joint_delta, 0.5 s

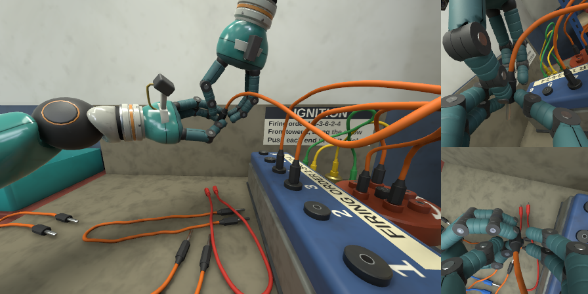R joints 111 55 -80 103 -87 68 -27, 520 -38 1074, 34 26 -90, 23 -96 -19, 27, tips 0 -22 145, 12 22 146, -12 22 146. L joints 44 35 -28 108 82 -28 20, 523 -28 1053, 43 -90 -1, -69 -32 -65, 9, tips 0 7 145, 12 -19 146, -12 -19 147. Torso joints 470. Base. Head -4 13. Camera 201 -7 1073, 97 -7 -23, -7 -100 0

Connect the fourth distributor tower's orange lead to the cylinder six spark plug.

R500504501503501501499491t500504500i500496500m500495500 L500500500500501500500491t500488494i500509497m500511496 B500500500
